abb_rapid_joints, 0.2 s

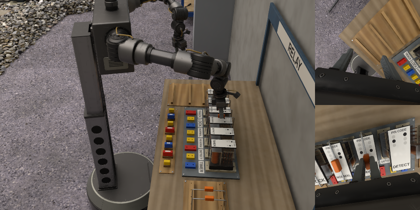R joints 90 35 -118 91 -59 -8 -22, 566 -303 213, 14 -3 -99, -21 -98 0, 13. L joints 93 42 -112 120 -72 -13 8, 454 291 267, 9 4 -99, 38 -93 0, 71. Torso joints 904. Base. Camera 102 -1559 1255, 8 80 -60, 99 -12 -3
T_ROB_R: MoveAbsJ [89.6,34.7,-118.0,90.9,-58.8,-8.4,-22.1], vmax, fine, tool0;
T_ROB_R: g_MoveTo 12.6;
T_ROB_L: MoveAbsJ [93.5,41.9,-112.5,119.6,-72.1,-13.3,8.2], vmax, fine, tool0;
T_ROB_L: g_MoveTo 70.7;
Set_torso [904.4];
Set_base [0.0,0.0,0.0];

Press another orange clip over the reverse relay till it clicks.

T_ROB_R: MoveAbsJ [88.6,34.4,-118.2,89.9,-58.0,-8.7,-22.6], vmax, fine, tool0;
T_ROB_R: g_MoveTo 0.0;
